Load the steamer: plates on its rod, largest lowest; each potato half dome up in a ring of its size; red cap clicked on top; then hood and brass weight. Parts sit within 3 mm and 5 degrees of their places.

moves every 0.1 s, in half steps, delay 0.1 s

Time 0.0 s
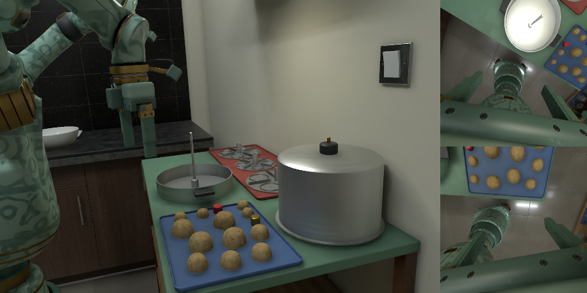C514 R459540410501600500554500416110e425452355 L435515501499600500554500416110e378465547

hold
B502501497
B506505490
B511510481
B516514473
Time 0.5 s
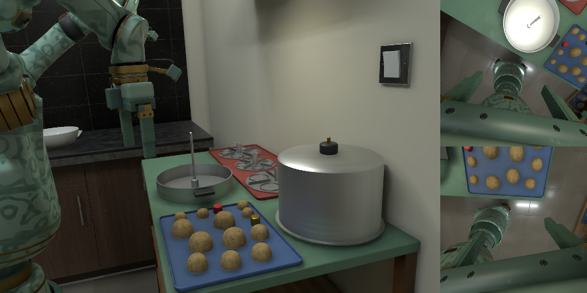C514 R459540409501600501552500415110e424452355 L437515501499600500553500415110e380465548

L500500502 B520518466
B524521460
B526522456
B527523455
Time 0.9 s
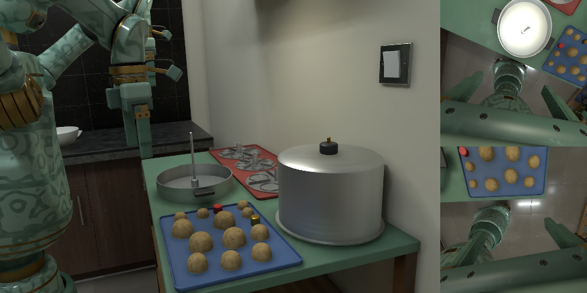C514 R459540410501600500541500409110e417452361 L448515504499600500542500409110e399465557

B526522457
R498498500 B524521460
B520518466
B516514473
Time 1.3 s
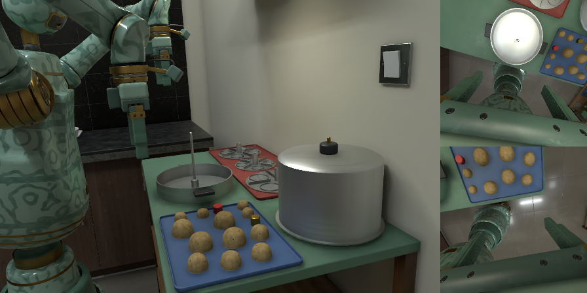C514 R459540411501600500531500405110e412452365 L458515506499600500531500405110e413465563

L498498498 B511509482
B505504492
hold
hold
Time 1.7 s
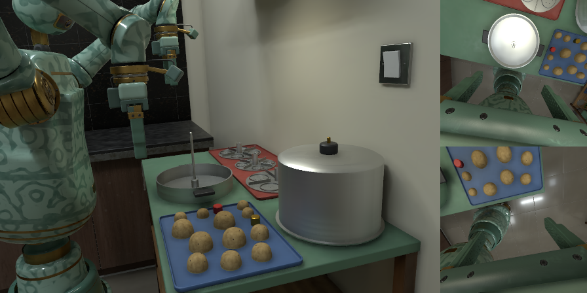C514 R459540411501600500527500404110e410452368 L463515505499600500527500404110e422465565

hold
hold
hold
hold
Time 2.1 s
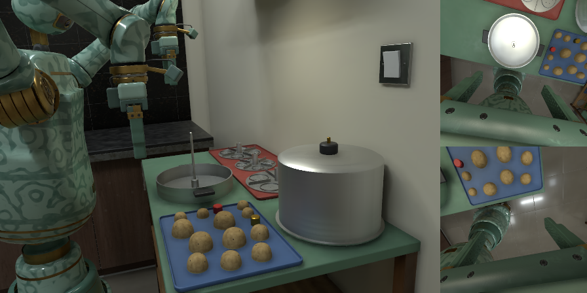C514 R459540411501600500527500404110e410452368 L463515506499600500527500404110e422465565

E501500
E514504
E540511
E567519
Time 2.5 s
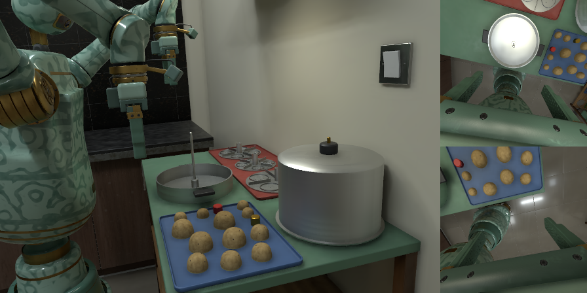C514 R459540411501600500527500404110e410452368 L462515506499600500527500404110e422465565

E579522
E567519
hold
hold
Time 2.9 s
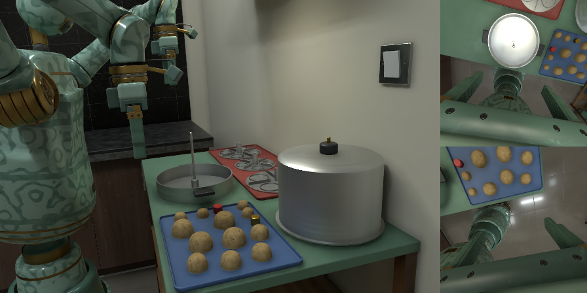C514 R459540411501600500527500404110e410452368 L462515506499600500527500404110e422465565

hold
hold
hold
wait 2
L520520504500502494460
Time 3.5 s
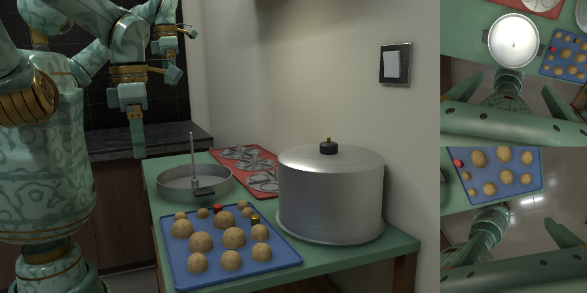C514 R459540411501600500527500404110e410452368 L462515506499600500527500404110e422465565

L544542507502506488460
L566560510503510482460
L581570510503510478467
L584576511501510475500
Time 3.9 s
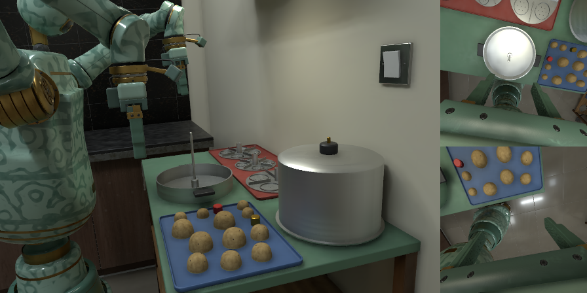C514 R459540411501600500527500404110e410452368 L476527507511599501522499402044e428474566

L584578513501512475500
L584576513503512476500
L586576511503510476500
L584576511502510473500
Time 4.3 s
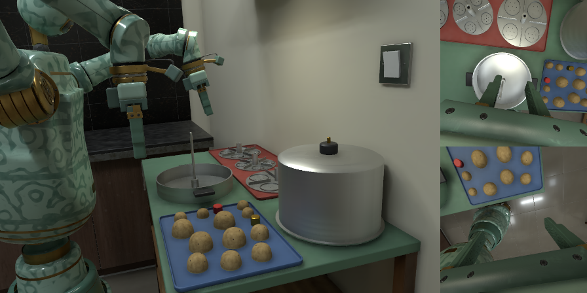C514 R459540411501600500527500404110e410452368 L492542509525597501514497401044e433485567

L584576513502512473500
L584574513503512476500
L584574511503512476500
L583576510502512473500
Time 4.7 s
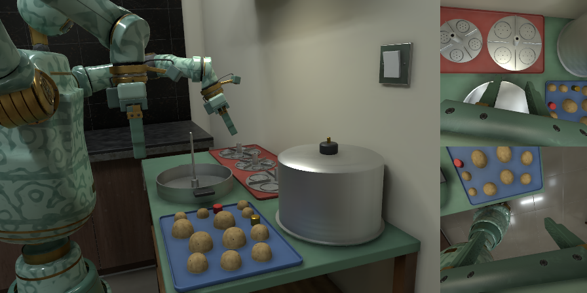C514 R459540411501600500527500404110e410452368 L510559512541591500505497400044e438500566

L583576510502510473500
L583574510504510474500
L581570510503512476500
L566558510502510480500
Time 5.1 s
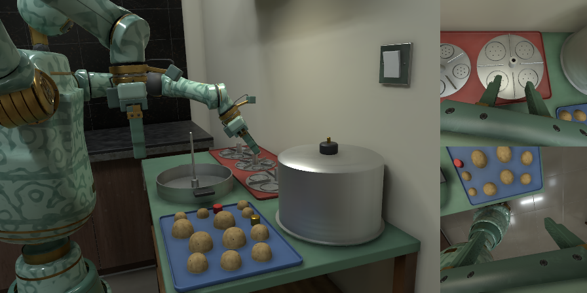C514 R459540411501600500527500404110e410452368 L530577514558582497496499400044e442519559

L548542508501506484500
L526520504502504488500
L508504500500502494500
hold
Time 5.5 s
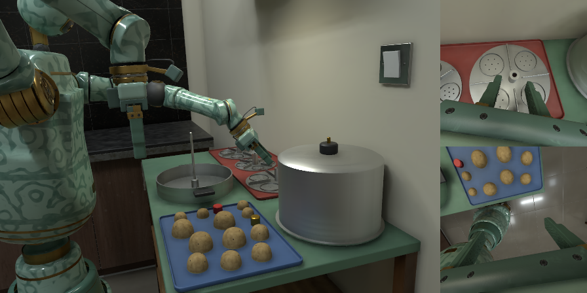C514 R459540411501600500527500404110e410452368 L537583515564577495492500400044e442525556

hold
L508514500
L517530499
L525540495498500499500
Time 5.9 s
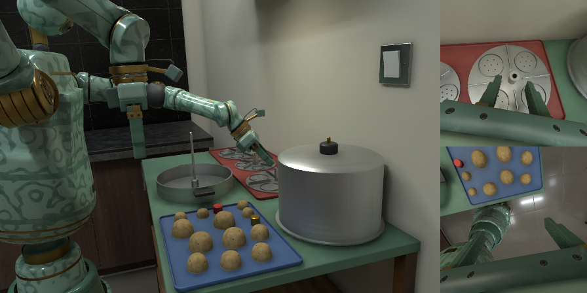C514 R459540411501600500527500404110e410452368 L538585515564577495492500400044e442526555

L526540495
L521532498500500500500
L515524498
L509512498
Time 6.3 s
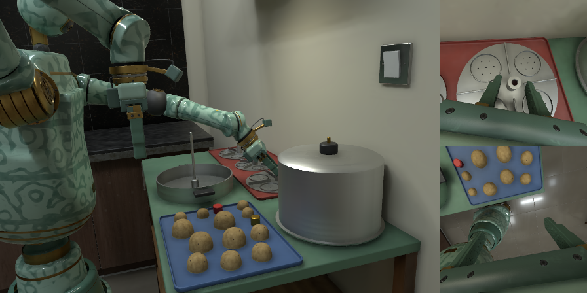C514 R459540411501600500527500404110e410452368 L544594514564577494492499400044e443532542

hold
hold
hold
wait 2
L499498502500500500460
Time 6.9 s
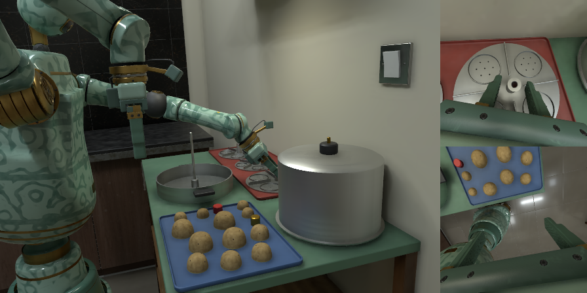C514 R459540411501600500527500404110e410452368 L544594514564577494492499400044e443533541

L499498502500500500460
L498500499500500500467
hold
L496484499
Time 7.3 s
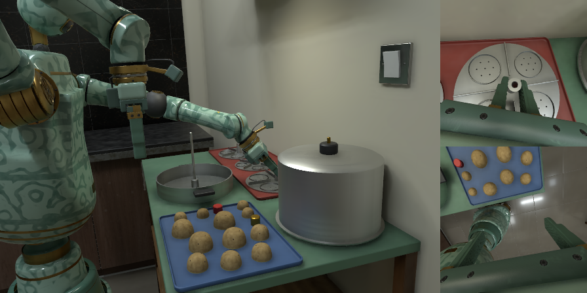C514 R459540411501600500527500404110e410452368 L544594514564577494492499400020e443533541

L492458500
L481430501e500452561
L459412498
L442404497
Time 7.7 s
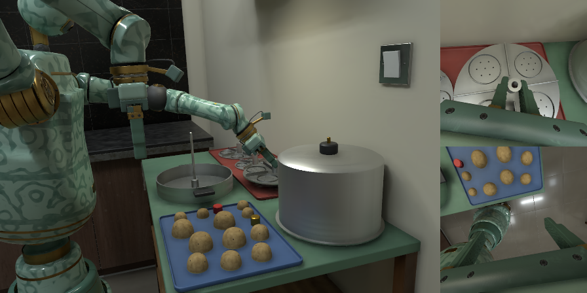C514 R459540411501600500527500404110e410452368 L539582514564577495493499400020e443524553

L438402498
L436406497
L436406497e481436551
L434408497e478434544
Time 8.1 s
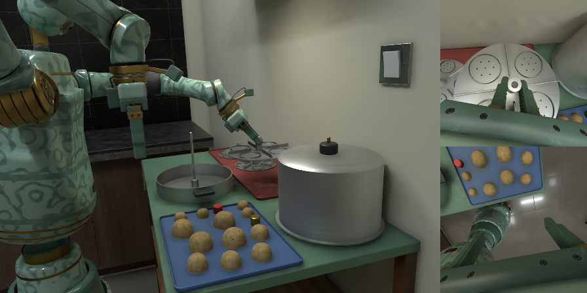C514 R459540411501600500527500404110e410452368 L526562513564577495492499400020e439511567

L430410496e475438541
L422420495e471444541
L411432496e470448537
L401450495e465452540
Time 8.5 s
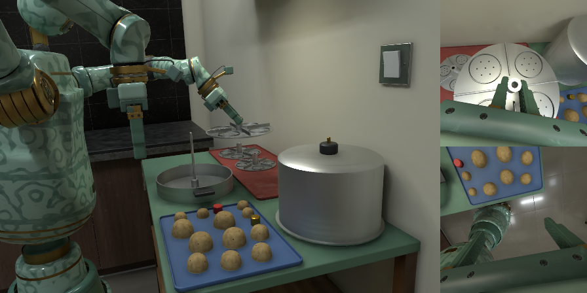C514 R459540411501600500527500404110e410452368 L511547513564577495492499400020e435502573

L395470493e466460536
L393490495e470472529
L393504495e474478525
L403510496e478478518
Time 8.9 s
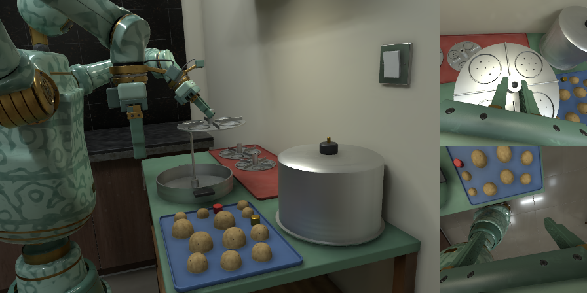C514 R459540411501600500527500404110e410452368 L486543512564577495492499400020e426493582

L423510498
L451506498
L478502497500500500500
hold
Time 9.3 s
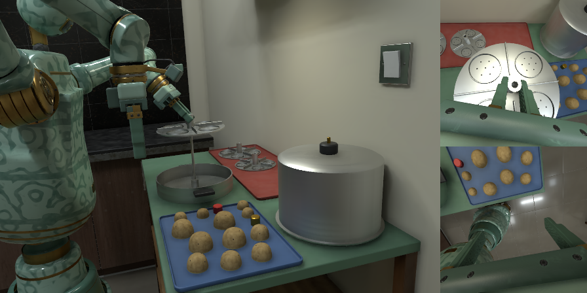C514 R459540411501600500527500404110e410452368 L475545511564577495492500400020e424490584

L500498500
hold
L499502502
L499512502500498500500
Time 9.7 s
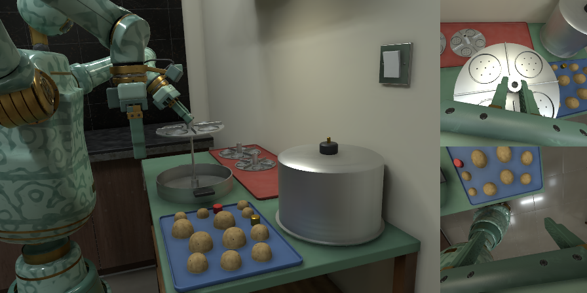C514 R459540411501600500527500404110e410452368 L475545511564577495492500400020e424490584

L500522500500496500500
L498524499
L498534499500500500500
L498554499
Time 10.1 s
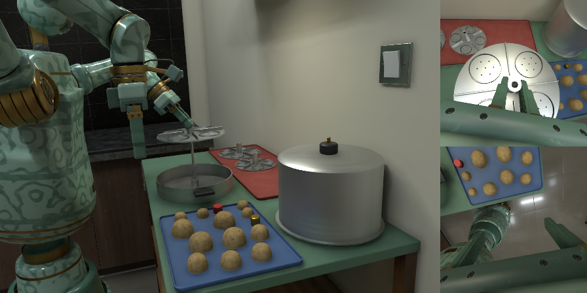C514 R459540411501600500527500404110e410452368 L475551511564577496494500400020e426494583

L498568499
L498576499
L498578499
L498578501
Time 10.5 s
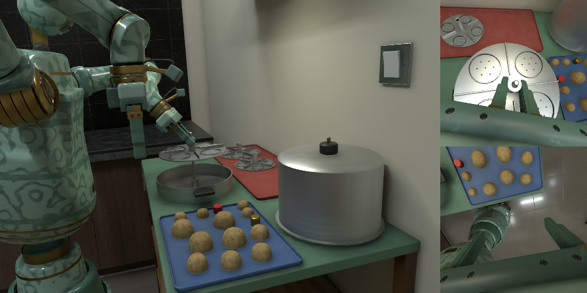C514 R459540411501600500527500404110e410452368 L475566511564577496494499400020e428503583

L498576501
L498572499
L498558499e504536493
L498540499e501524496
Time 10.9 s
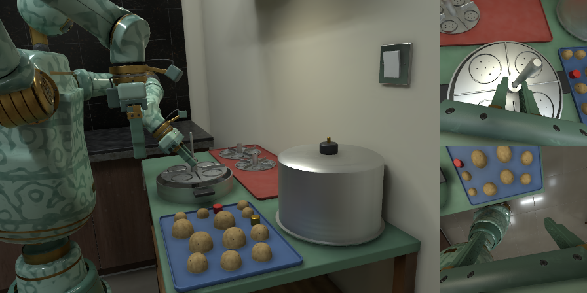C514 R459540411501600500527500404110e410452368 L475583511564577496494499400020e430518582

L498520501e499514498
hold
hold
hold
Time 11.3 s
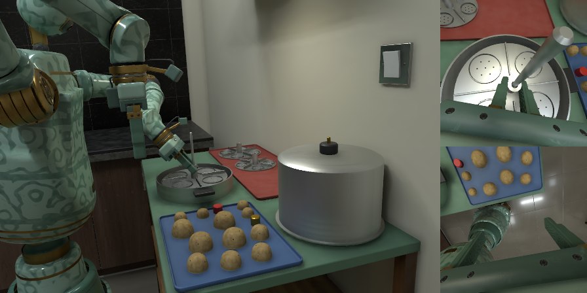C514 R459540411501600500527500404110e410452368 L475586511564577495494499400020e430520581

hold
R501500496500502500500
R505502489502506499500e493514481
R509504478507510496500e486532464
R514510467509514497500e486548450
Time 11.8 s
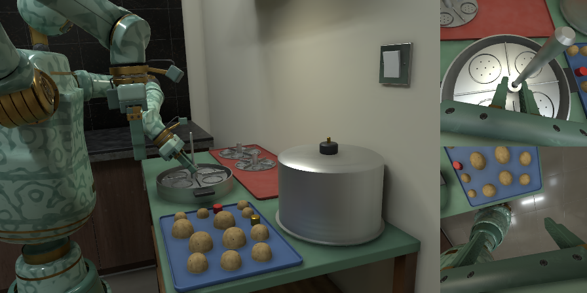C514 R460541409502600502524501403110e410454367 L475586511564577495494499400020e430520582

R517520459511516497500e489564440
R519534458513518498500e493582433
R520550462513518500500e502600432
R521564471511516503500e515614438
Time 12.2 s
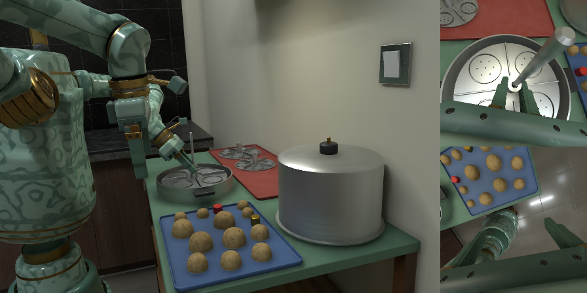C514 R464547400504599512512511401110e407467354 L475586511563577495494499400020e430520582

R523578486511510505500e530624450
R524588505507504506500e545626463
R525590522502498507500e562622481
R528588538498492506500e574612497
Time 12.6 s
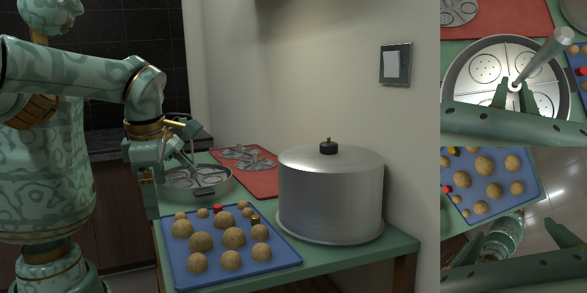C514 R469564399500598519505519402110e413493343 L475586511563577496494499400020e430520582

R529582549493488502500e585596515
R530570553487484500500e588582527
R528556552484482497500e583562536 L500500500
R530542547483482493500e576538540
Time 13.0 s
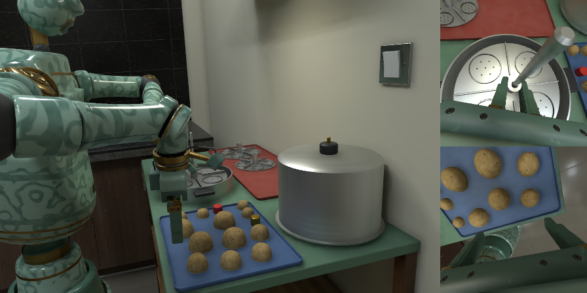C514 R476582410496599511516512402110e434518347 L475586511563577496494499400020e430520582

R526532537484484491500e565524541
R520522529486486492500e547518531
R515512519492490493500e531508522
R508504509495496496500
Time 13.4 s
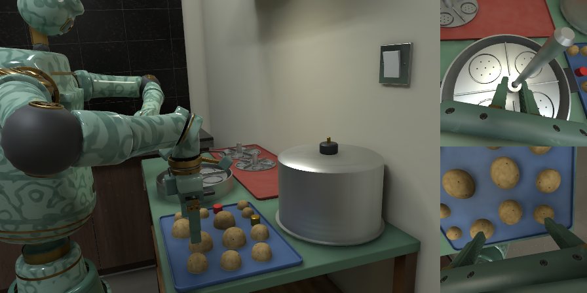C514 R481588417501600501526501404110e445521354 L475586511564577495494499400020e430520582

hold
hold
hold
hold
R499500502500500500460 L500502500500500500523
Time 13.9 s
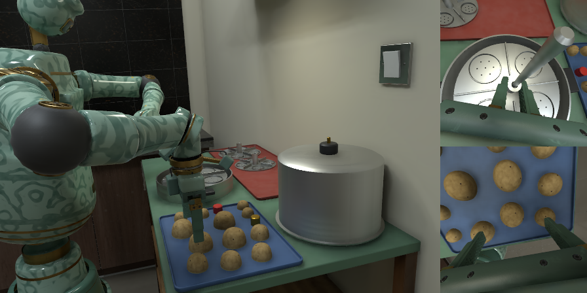C514 R481588417501600500527500404110e446521355 L475586511564577496494499400020e430520582

R499500502500500500460
R500500500500500500460
R498498499500500500489
R504498501 L494490500
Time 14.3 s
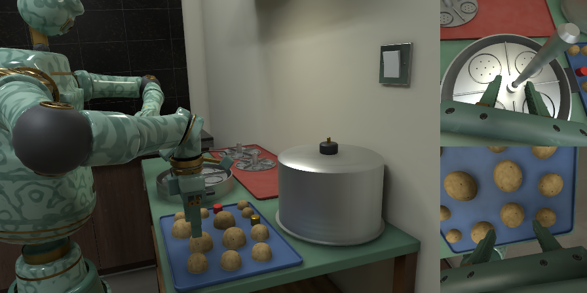C514 R481588417501600500527500404066e446522355 L475587511563577496494499400043e430520581

R519498506 L479472502
R524498509 L463452505
R515498507 L453436517
L459434540
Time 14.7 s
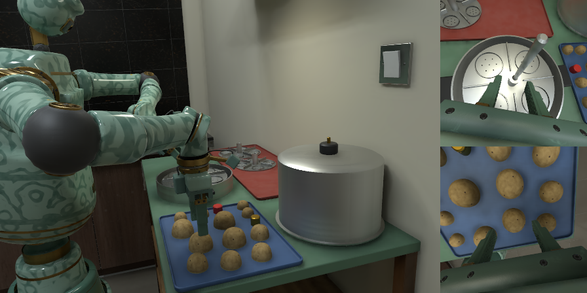C514 R485588419501600500527500404066e449522357 L468577513564577495494499400043e427515585

L484450568e437458563
L511474587e423474569
L532496595e418494565
L544510595e426504553
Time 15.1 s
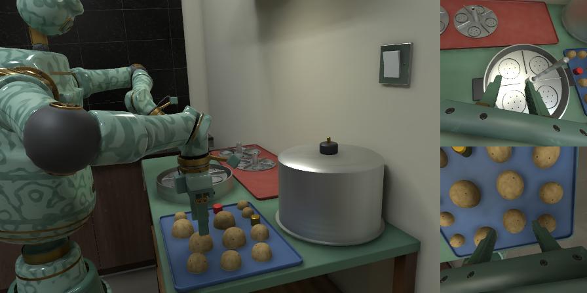C514 R485588419501600500527500404066e449522357 L468571527564577495494499400043e416509596

L547512594
R498500499 L547512594
L545512593
L545512593
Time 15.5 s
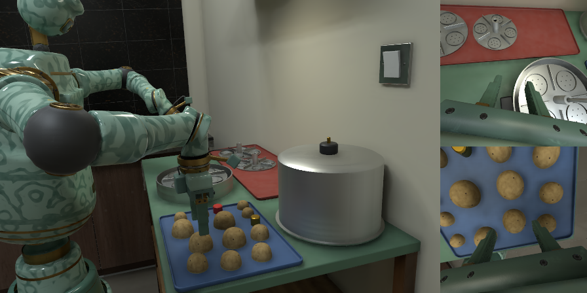C514 R485588419501600500527500404066e448522357 L480574550564577495494499400043e400511606

L546512591500502500500
L546514591
L546512591e493494502
L546512591
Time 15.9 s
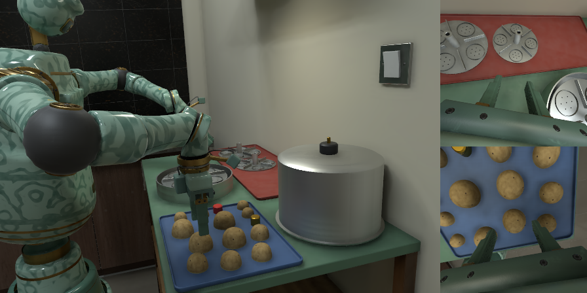C514 R485588419501600500527500404066e448522357 L490577570563577494493499400043e396511607

L548510592
L546514591
L546514591
L546512591
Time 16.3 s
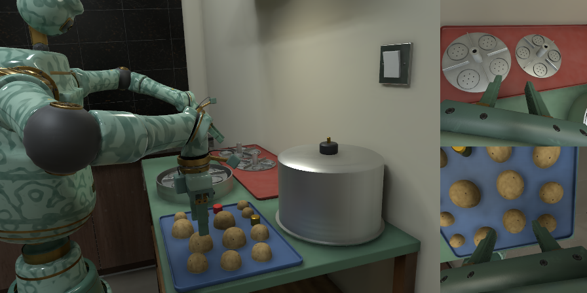C514 R485588419501600500527500404066e448522357 L501580590564577494493499400043e399511606

L544512589
L542512582
L533510564
L521506542
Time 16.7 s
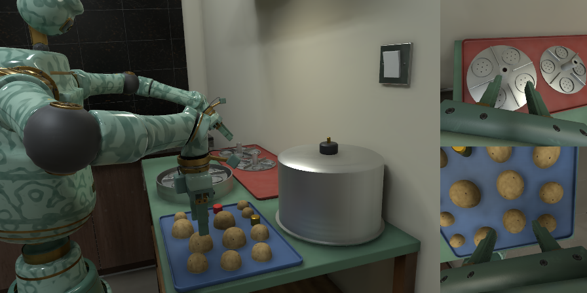C514 R485588419501600500527500404066e448522357 L509582606564577495493499400043e404516603

L509502517
hold
hold
L499500498
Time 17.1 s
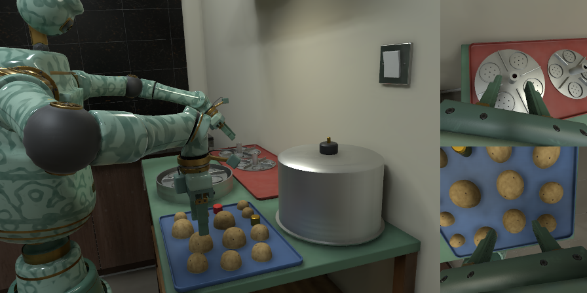C514 R485588419501600500527500404066e448522357 L511583610564577495493499400043e408519601

hold
R500508500
R499530498
R497548495502500499500
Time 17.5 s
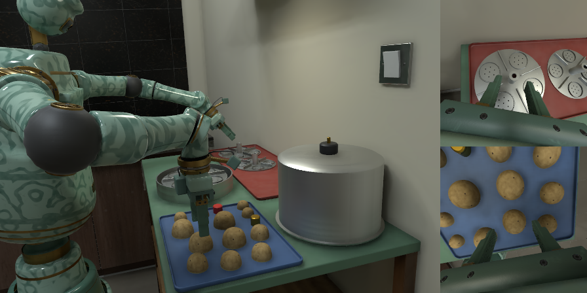C514 R485589419501600500527500404066e449522357 L511583610564577495493499400043e408519601

R499548498 L500500500500502500500
R498536499
hold
R500502500500500500500
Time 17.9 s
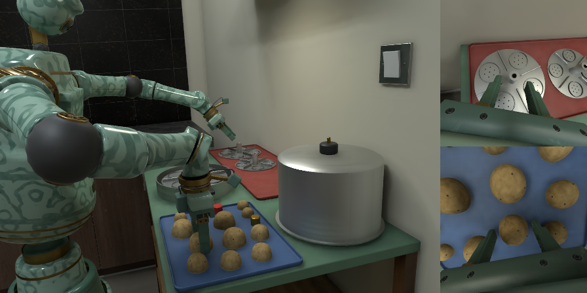C514 R485598418501600501527501404066e448526357 L511583610564577494492499400043e408519601

hold
hold
R498500499500500500460
R498500499500500500460
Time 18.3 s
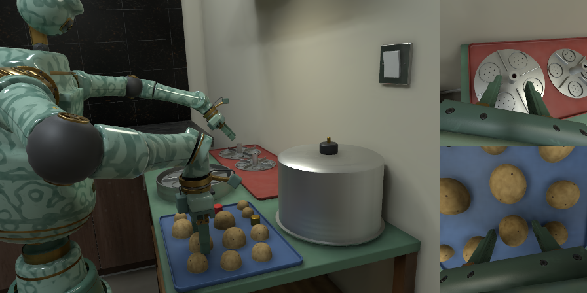C514 R485598418501600501527501404052e448526357 L511583610564577494492499400043e408519601

R498500499500500500460
R500500500500500500490
R499488502500500500490
R500464508500500500490
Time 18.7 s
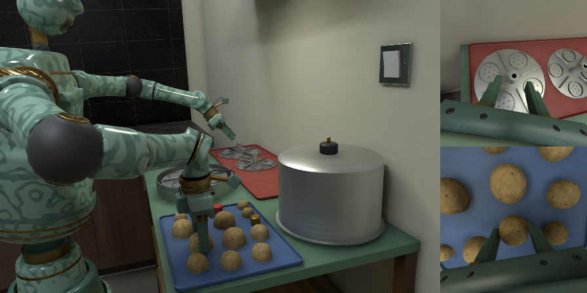C514 R485598418501600501527501404052e448526357 L511583610564577494492499400043e408519601

R503444526
R507444559498496499500 L498498499
R511456589498492499500
R512474606500492500500
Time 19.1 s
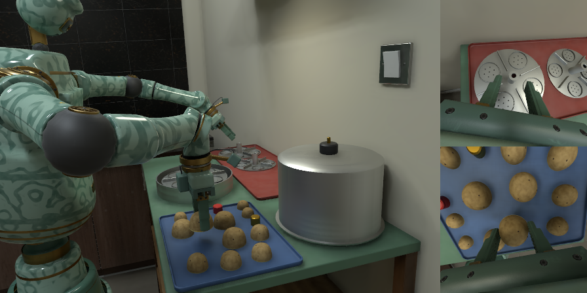C514 R486587430502600500529500404052e456525364 L511583610564577494492499400043e408519601

R511486610502492501500
R510490612502492501500
R512490612501492498500
R511492610501492498500
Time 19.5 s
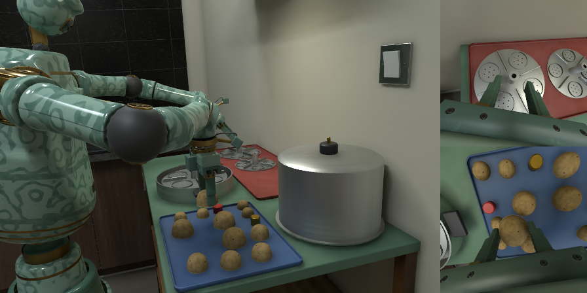C514 R489585454501600500535500406052e470526384 L511583610564577494492499400043e408519601

R511492610501492498500
R511490610502492501500
R512490612502492501500
R512490612502492499500
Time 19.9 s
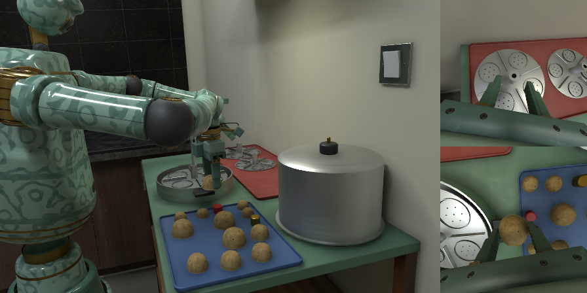C514 R491583475500600500540500408052e476526401 L511583610564577494492499400043e408519601

R511490610502492499500
R511490610502492499500
R506492611501492498500
R496492610501492498500
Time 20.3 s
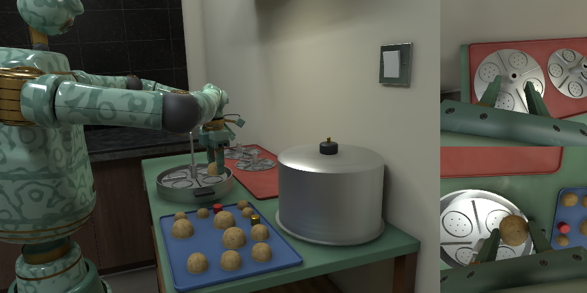C514 R494581503500600500546500411052e476525432 L511583610564577494492499400043e408519601

R478494606503492497500
R458496598503492497500
R448504581502494499500
R461522553502496499500
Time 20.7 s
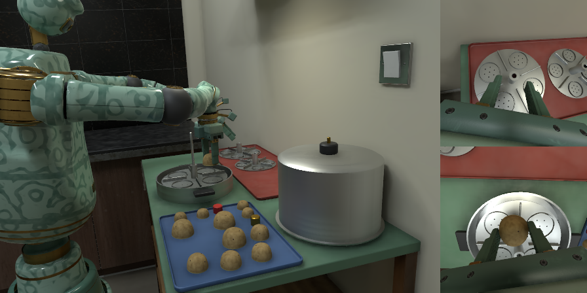C514 R487580522501600500550500413052e471524449 L511583610564577494492499400043e408519601

R477532527
R491522510
hold
hold
